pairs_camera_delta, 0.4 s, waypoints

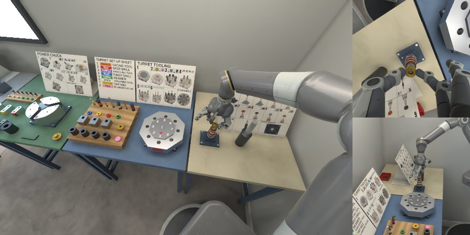R 209 30 751, 0 62 79, -77 -50 39, 23, tips 0 -26 176, 30 95 176, 0 21 178, -30 95 176. Base. Head 46 52. Camera 1637, 0 -61 -79

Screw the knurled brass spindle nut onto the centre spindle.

position x=+1 y=+0 z=+1 rotation rx=-0.1 ry=+29.8 rz=+38.0 grip=-15 thumb thumb_x=+0 thumb_y=+10 thumb_z=-3 index index_x=+0 index_y=-1 index_z=+0 middle middle_x=+0 middle_y=-16 middle_z=-6 ring ring_x=+0 ring_y=+0 ring_z=+0 | base forward=+0 left=+0 turn_left=+0.0
